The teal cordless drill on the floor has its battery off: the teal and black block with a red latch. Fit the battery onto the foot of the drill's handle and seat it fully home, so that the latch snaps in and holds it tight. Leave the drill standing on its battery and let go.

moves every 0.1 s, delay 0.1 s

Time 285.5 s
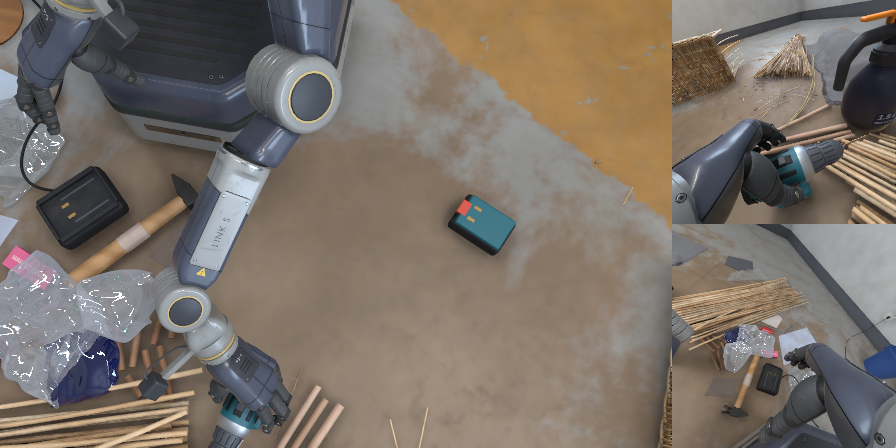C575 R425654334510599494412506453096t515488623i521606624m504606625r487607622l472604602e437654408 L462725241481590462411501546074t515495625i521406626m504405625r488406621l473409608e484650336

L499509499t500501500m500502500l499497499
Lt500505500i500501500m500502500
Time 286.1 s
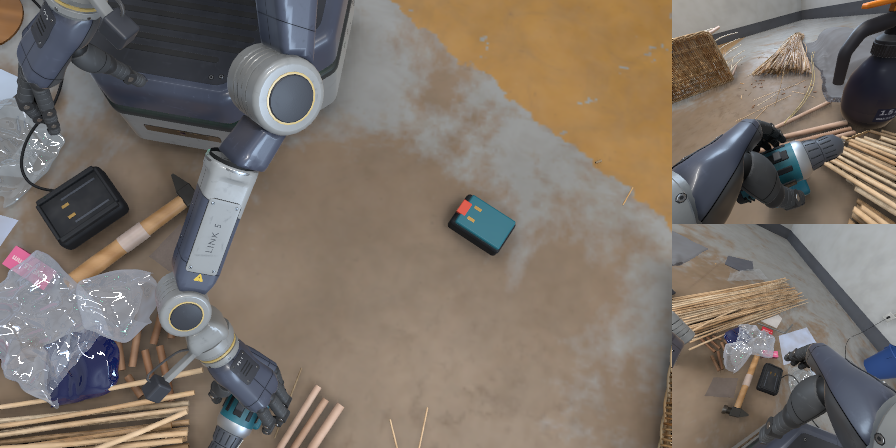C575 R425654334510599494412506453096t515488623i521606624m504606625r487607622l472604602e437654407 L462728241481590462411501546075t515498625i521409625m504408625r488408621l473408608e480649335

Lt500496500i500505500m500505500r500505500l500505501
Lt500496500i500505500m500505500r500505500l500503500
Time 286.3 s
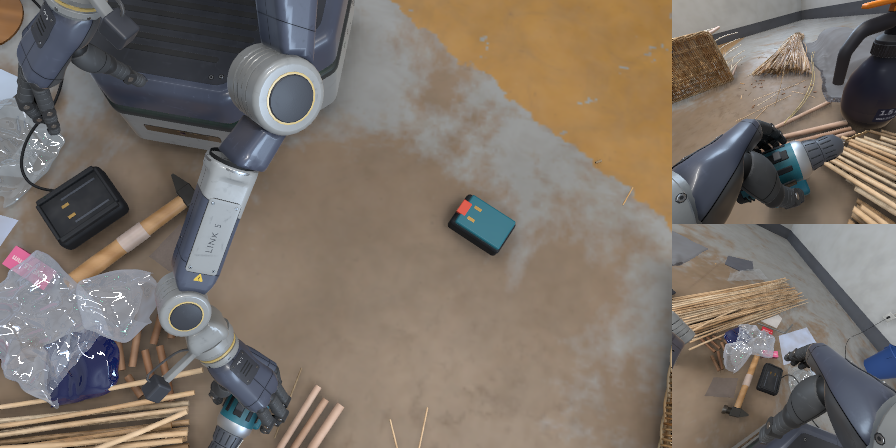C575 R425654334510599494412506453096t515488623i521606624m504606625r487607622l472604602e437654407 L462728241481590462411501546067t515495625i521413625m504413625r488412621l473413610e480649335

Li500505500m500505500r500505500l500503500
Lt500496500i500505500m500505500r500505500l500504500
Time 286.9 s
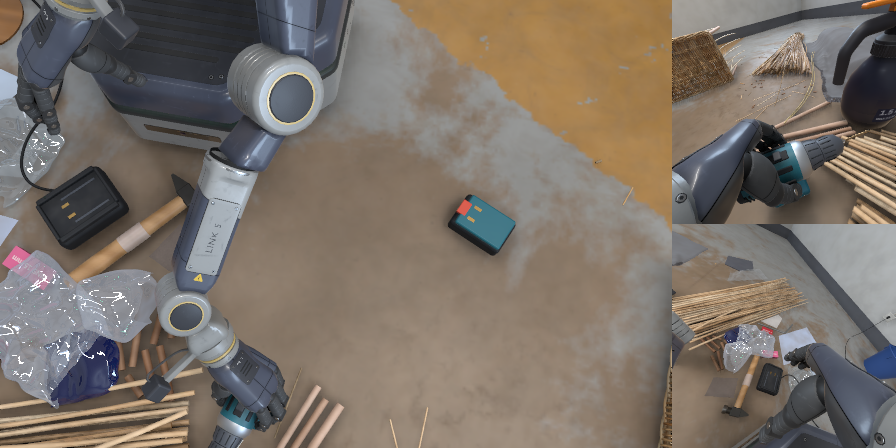C575 R425654334510599494412506453096t515488623i521606624m504606625r487607622l472604602e437654407 L462728241481590462411501546053t515489625i521421625m504422625r488421621l473419610e480649335

Lt500501500i501500500m500505500r500505500l500503500
Li500499500m500505500r500505500l500503500
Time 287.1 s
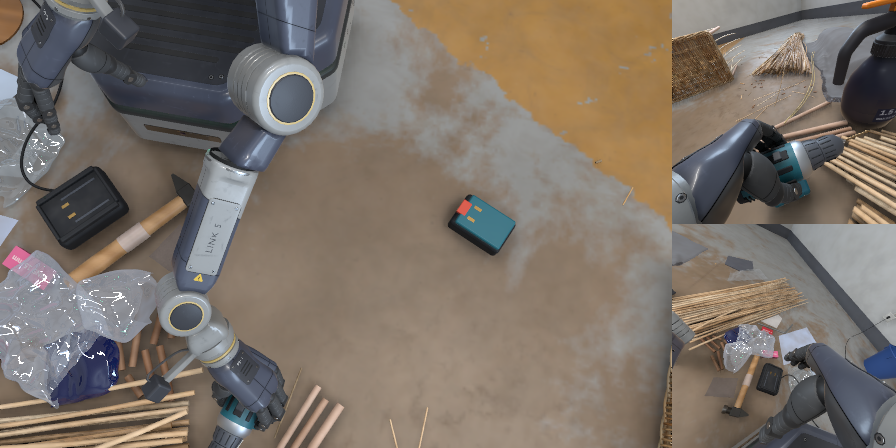C575 R425654334510599494412506453096t515488623i521606624m504606625r487607622l472604602e437654407 L462728241481591462411501546052t515490625i521421625m504424626r488426622l473422610e480649335

Lt500489499i500506499m500502499l500505500
Lt501476496i499513498m500505498
Lt502467493i499517497m500508498r500504499
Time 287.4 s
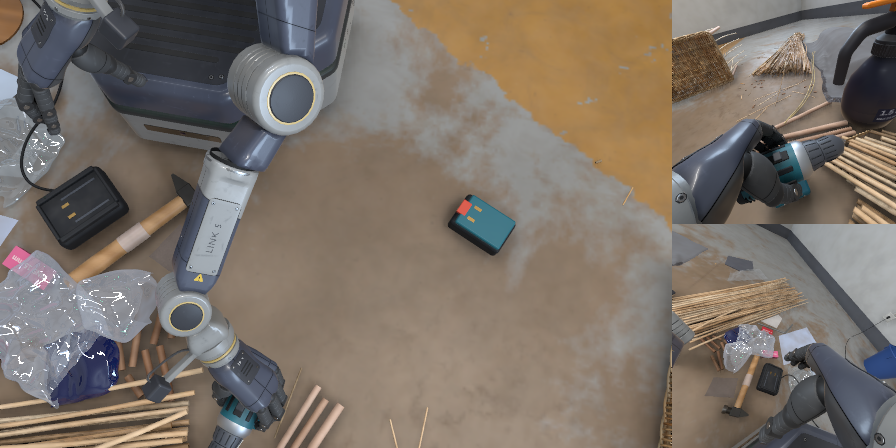C575 R425654334510599494412506453096t515488623i521606624m504606625r487607622l472604602e437654407 L462728241481591462411501546050t515488625i521423625m504424625r488426622l473424610e480649335

L500495501m500508498r500505499l500501500
L500491501t502467492i500519496m500511497
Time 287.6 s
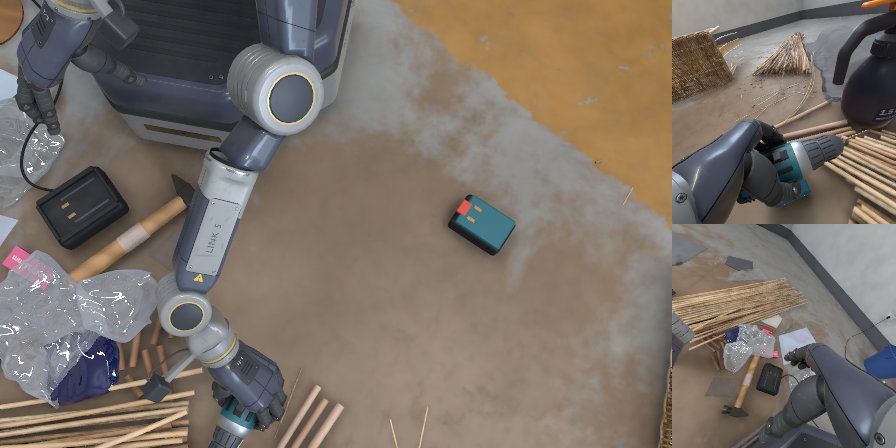C575 R425654334510599494412506453096t515488623i521606624m504606625r487607622l472604602e437654407 L462728241481591462411501546048t515486624i520423625m504425625r488427622l472425610e481649336

L500485501
L500478501
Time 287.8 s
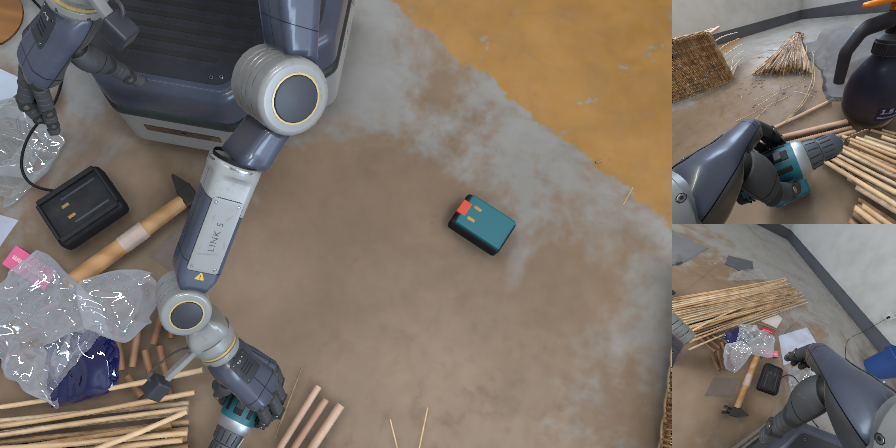C575 R425654334510599494412506453096t515488623i521606624m504606625r487607622l472604602e437654407 L462726242481591462411501546047t515487624i521424625m504425625r487427622l472425610e483650336

L500475504
L501474506
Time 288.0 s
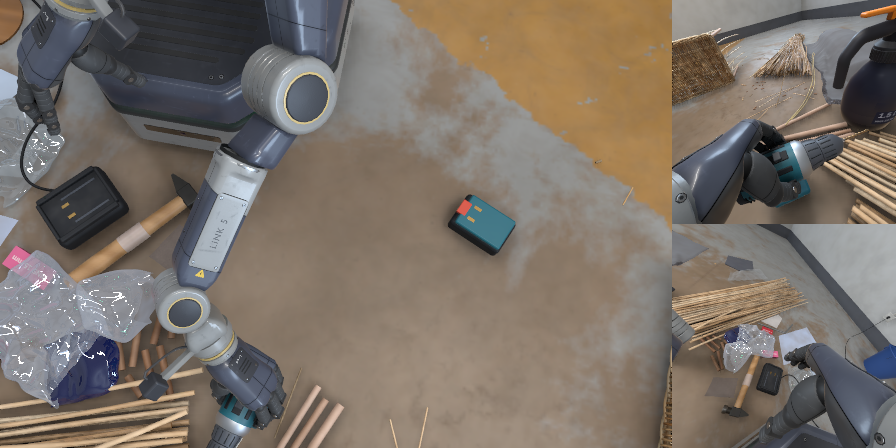C575 R425654334510599494412506453096t515488623i521606624m504606625r487607622l472604602e437654407 L462722242481591462411501545047t515487624i521424625m504425625r487427622l472425610e487652338

L501481505
hold
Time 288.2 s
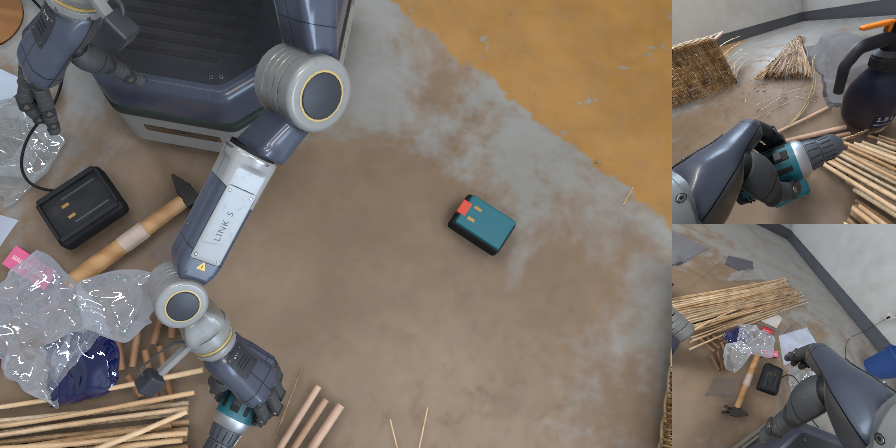C575 R425654334510599494412506453096t515488623i521606624m504606625r487607622l472604602e437654407 L462718243481590462411501545047t515487624i521424625m504425625r487427622l472425610e490653339

hold
hold
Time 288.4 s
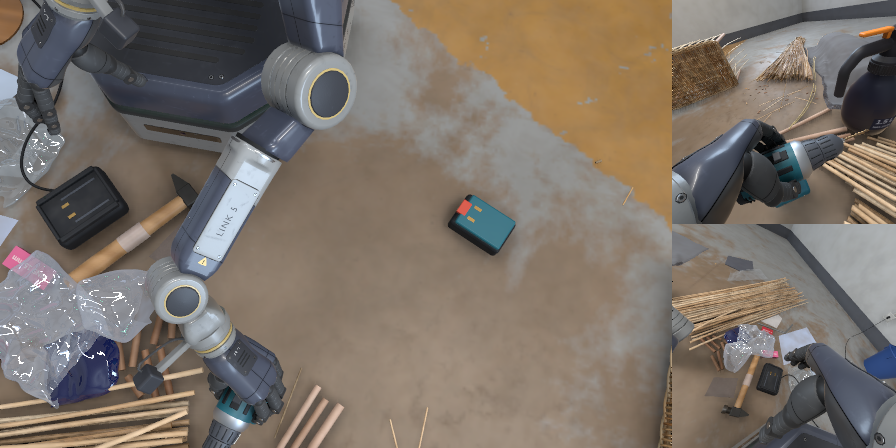C575 R425654334510599494412506453096t515488623i521606624m504606625r487607622l472604602e437654408 L462718244481591462411501546047t515487624i521424625m504425625r487427622l472425610e490653339

hold
L500496500
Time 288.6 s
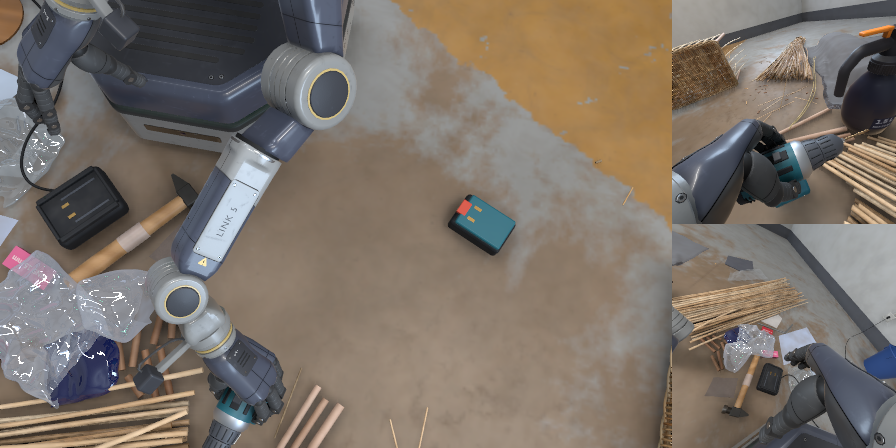C575 R425654334510599494412506453096t515488623i521606624m504606625r487607622l472604602e437654408 L462718244481591462411501546047t515487625i521424625m504425625r487427622l472425610e490653339

L505493504500501500500e509502500
L513486510500502500500
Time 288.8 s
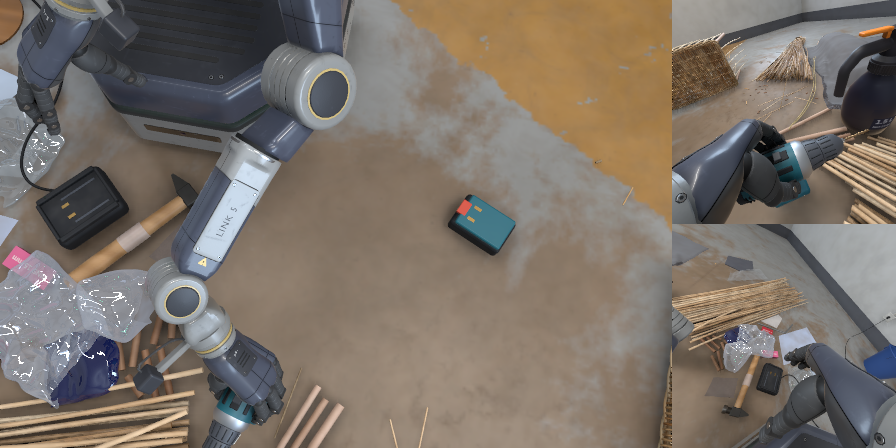C575 R425654334510599494412506453096t515488623i521606624m504606625r487607622l472604602e437654408 L463717244481591462411501546047t515487625i521424625m504425625r487427622l472425610e491654339

L524481518500503500500
L531477523500504500500
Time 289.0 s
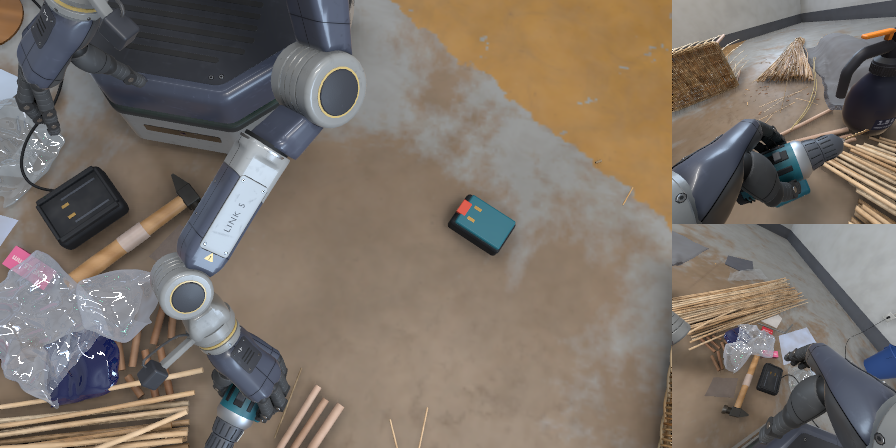C575 R425654334510599494412506453096t515488623i521606624m504606625r487607622l472604602e437654408 L466715246480591462412501547047t515487625i521424625m504425625r487427622l472425610e498657344

L536477527500507500500
L538480529500511500500
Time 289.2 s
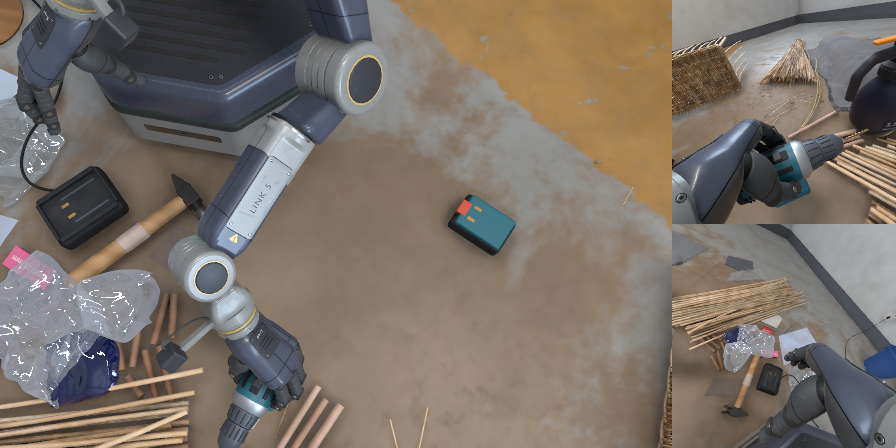C575 R425654334510599494412506453096t515488623i521606624m504606625r487607622l472604602e437654408 L473711252479591463414501550047t515487625i521424625m504425625r487427622l472425610e505662353

L539486529500515500500
L536491526500517500500e514514549
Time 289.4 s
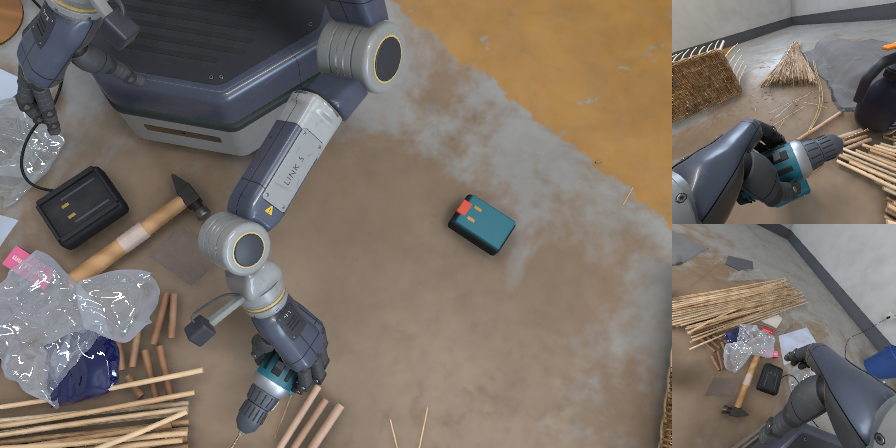C575 R425654334510599494412506453096t515488623i521606624m504606625r487607622l472604602e437654407 L484708260475591467421500561047t515487625i521424625m504425625r487427622l472425610e510666365

L533494524500518500500e508510544
L532495524500519500500e503508540
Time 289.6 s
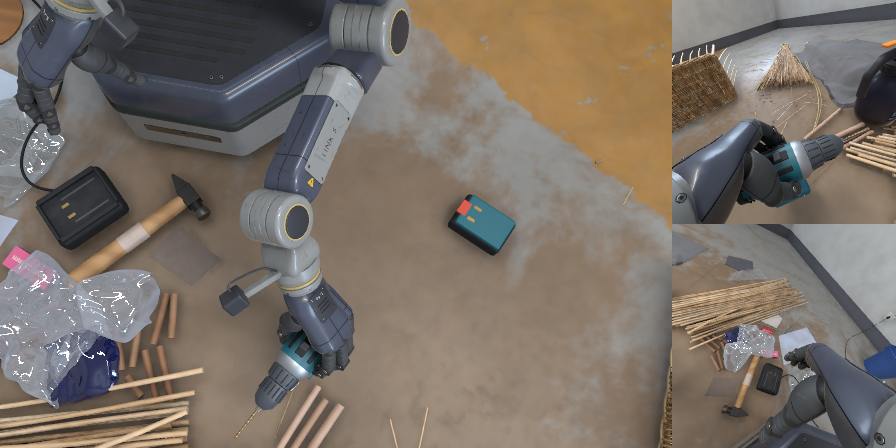C575 R425654334510599494412506453096t515488623i521606624m504606625r487607622l472604602e437654407 L490707264471591469427500568047t515487625i521424625m504425625r487427622l472425610e512669375

L532496523499519500500e501505534
L533496523499518500500e503502528
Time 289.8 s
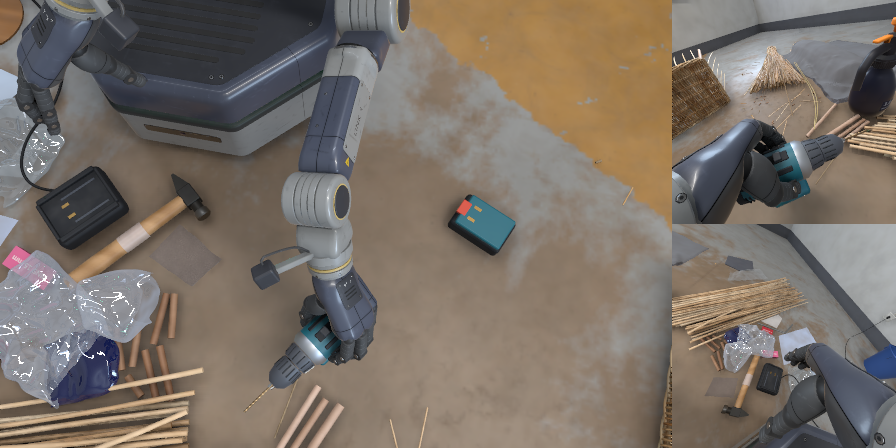C575 R425654334510599494412506453096t515488623i521606624m504606625r487607622l472604602e437654407 L498707270466591475440500580047t515487625i521424625m504425625r487427622l472425610e512670383

L534496523500518499500
L534496524500518499500
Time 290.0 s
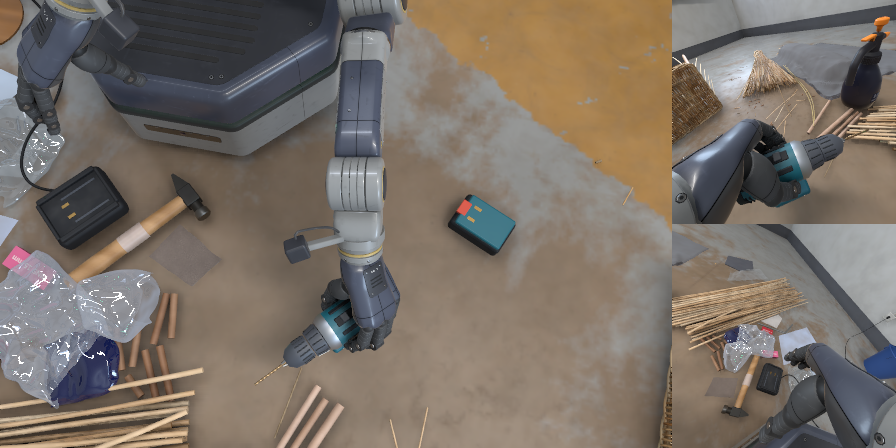C575 R425654334510599494412506453096t515488623i521606624m504606625r487607622l472604602e437654407 L503707274463590478449500586047t515487625i521424625m504425625r487427622l472425610e513670388

L533496524500519499500
L533497524500519500500
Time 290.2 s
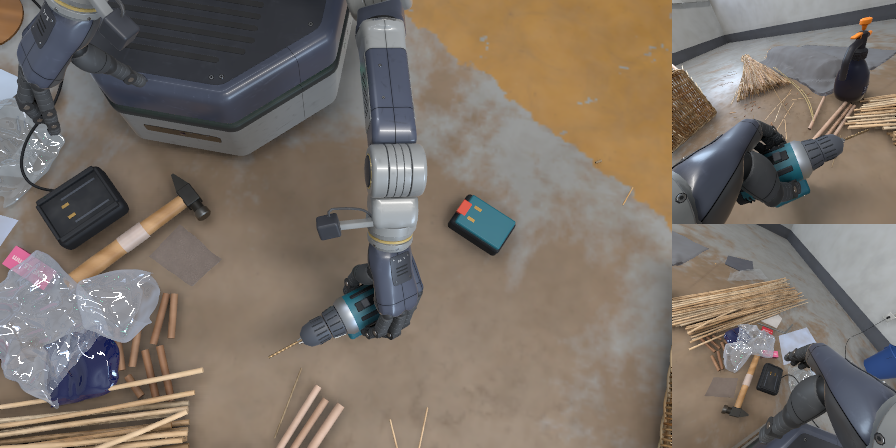C575 R425654334510599494412506453096t515488623i521606624m504606625r487607622l472604602e437654407 L510707280461591483461501592047t515487625i521424625m504425625r487427622l472425610e516669391

L533497524501519500500
L533497523501519500500m501509498r500505499l501501500
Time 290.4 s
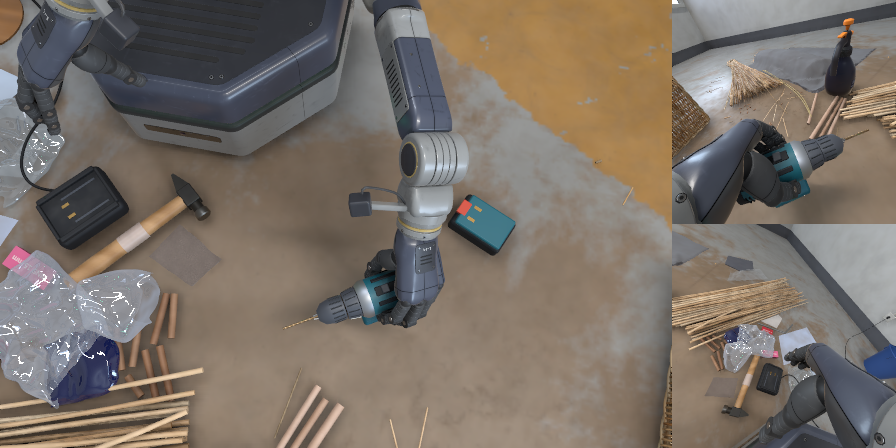C575 R425654334510599494412506453096t515488623i521606624m504606625r487607622l472604602e437654407 L519707286459591490478501597047t515487625i521424625m504425625r487427622l472425610e521667393

L532496523500518500500e529484504
L532496524500518500500e527484502
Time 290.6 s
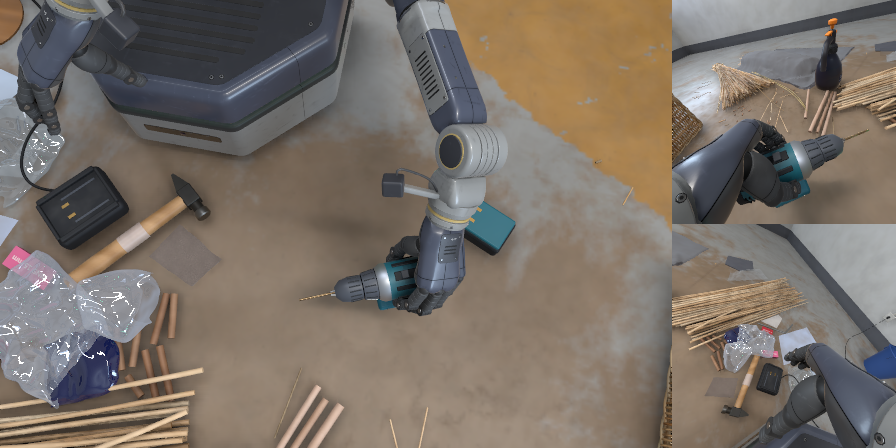C575 R425654334509599494412506453096t515488623i521606624m504606625r487607622l472604602e437654407 L526707291458591496491501600047t515487625i521424625m504425625r487427622l473425610e527663394

L532496524500519500500e525484498
L532496523500519500500e524484495
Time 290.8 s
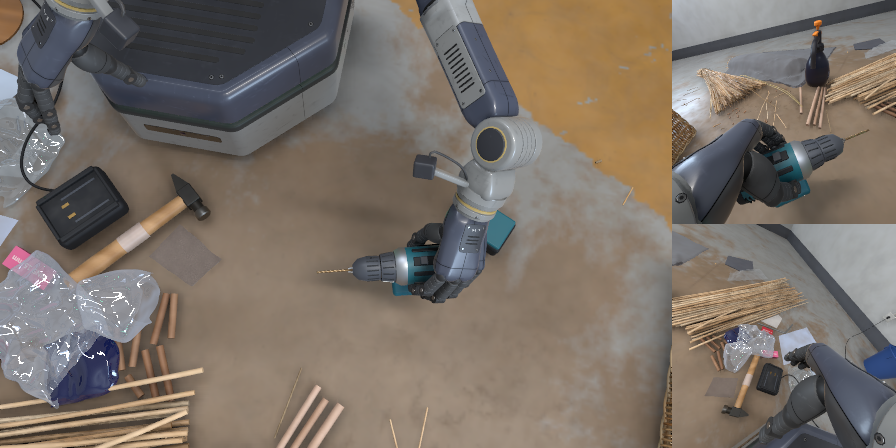C575 R425654334510599494412506453096t515488623i521606624m504606625r487607622l472604602e437654407 L531707295458591500502500600047t515487625i521424625m504425625r487427622l473425610e532660394

L532496522500518500500e524482493
L532496522500518500500e523481490
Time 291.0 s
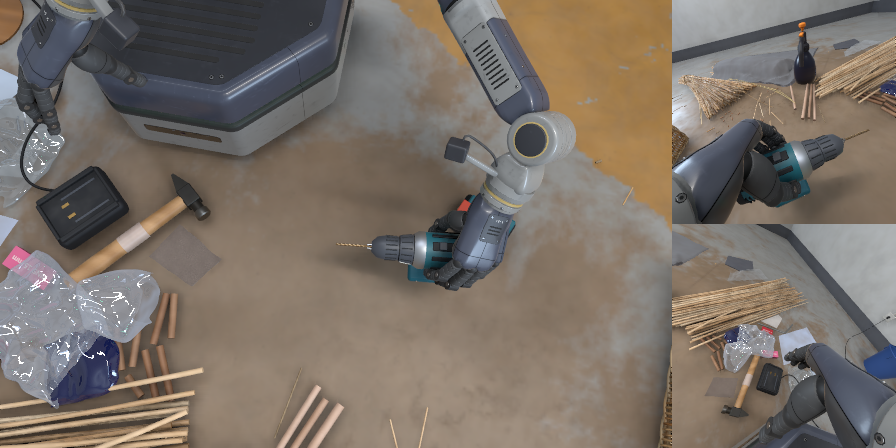C575 R425654334509599494412506453096t515488623i521606624m504606625r487607622l472604602e437654407 L539707301458591506516500599047t515487625i521424625m504425625r487427622l473425610e537657393

L532496523500518499500e522481488
L531496523500518499500e521480486
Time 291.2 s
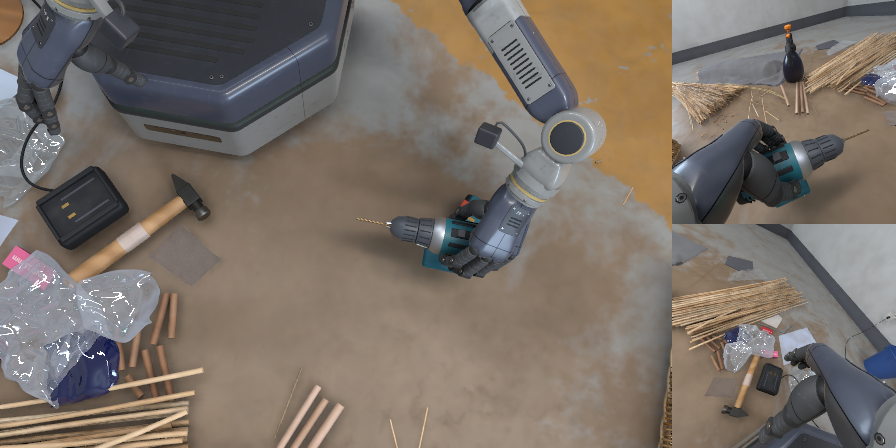C575 R425654334509599494412506453096t515488623i521606624m504606625r487607622l472604602e437654407 L546707306459591512529501596047t515487625i521424625m504425625r487427622l473425610e542653390

L530497522500517500500e519480483
L529499521500516500500e516480481
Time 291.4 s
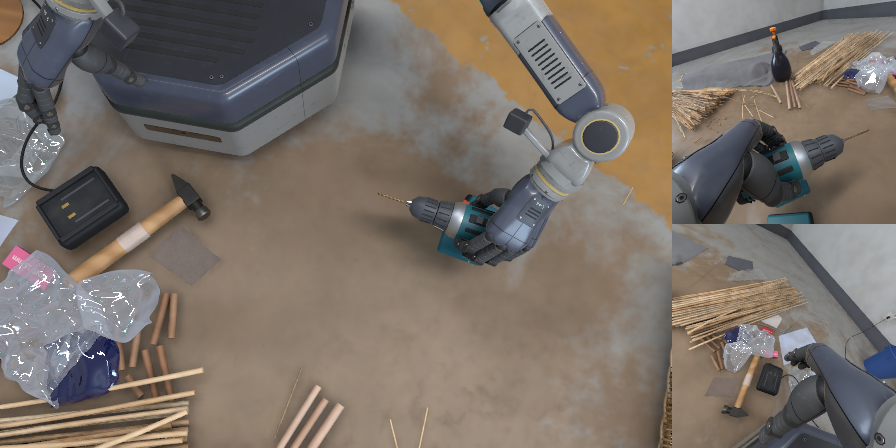C575 R425654334509599494412506453096t515488623i521606624m504606625r487607622l472604602e437654407 L552707311462591517542501591047t515487625i521424625m504425625r487427622l473425610e546648387

L526502519500513499500e514482481
L522504517501510499500
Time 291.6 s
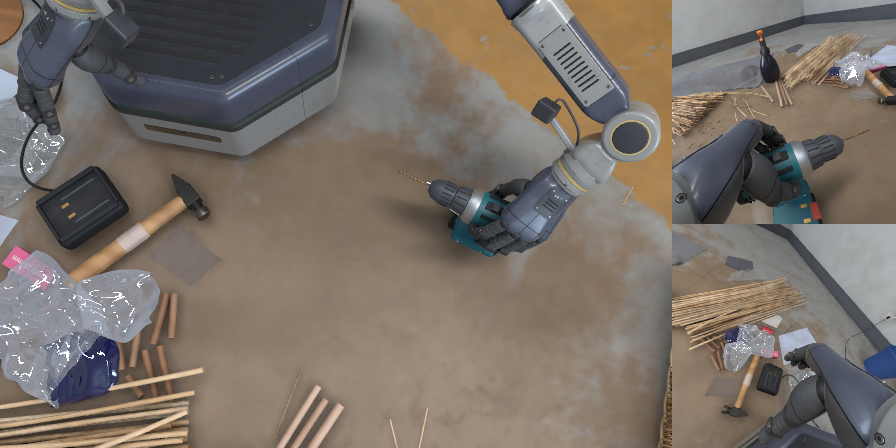C575 R425654334509599494412506453096t515488623i521606624m504606625r487607622l472604602e437654407 L560708316464591522553501585047t515487625i521424625m504425625r487427622l473425610e549645383

L518505514501507499500
L513505510500505500500
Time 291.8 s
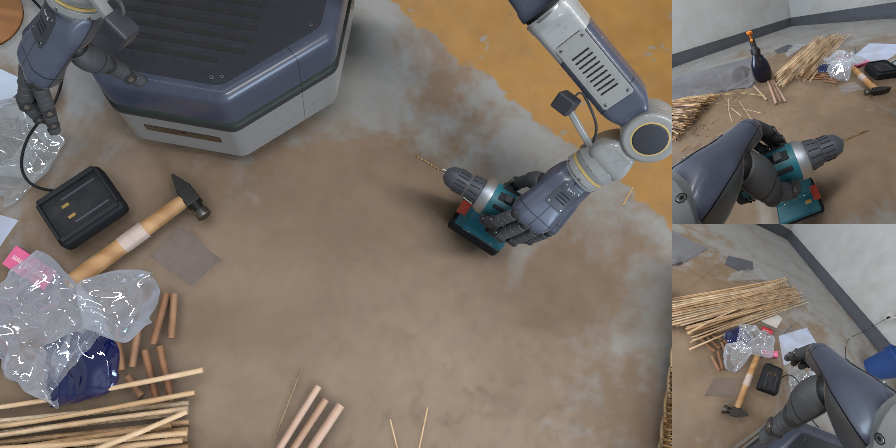C575 R425654334509599494412506453096t515488623i521606624m504606625r487607622l472604602e437654407 L563710319465591524557500582047t515487625i521424625m504425625r487427622l473425610e550642379

L508503506
hold
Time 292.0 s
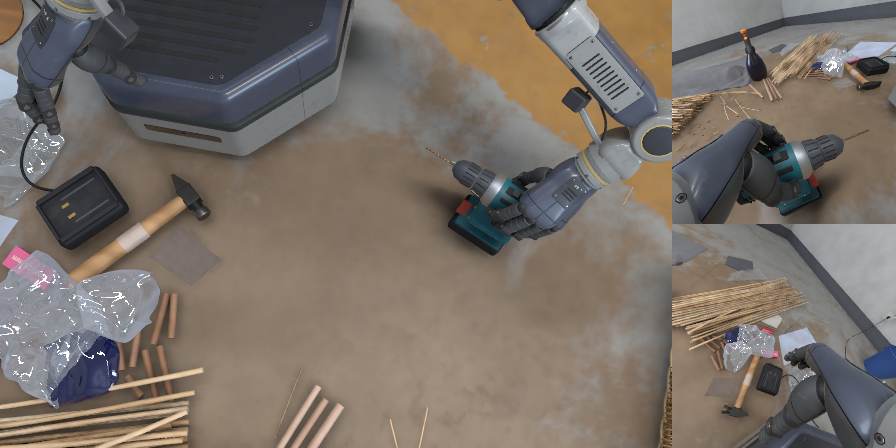C575 R425654334509599494412506453096t515488623i521606624m504606625r487607622l472604602e437654407 L566712321466591525560501580047t515487625i521424625m504425625r487427622l473425610e550641376

L502497500500500499500
L501496500
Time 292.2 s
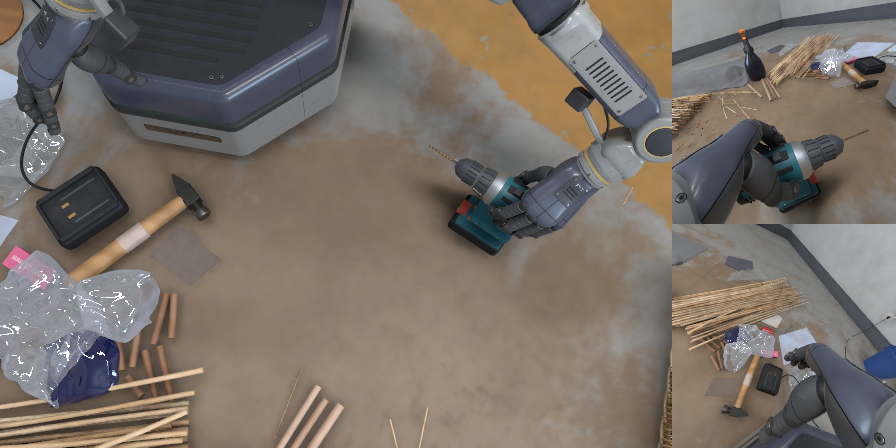C575 R425654334509599494412506453096t515488623i521606624m504606625r487607622l472604602e437654407 L566712321466591525560501580047t515487625i521424625m504425625r487427622l473425610e550641376

hold
hold
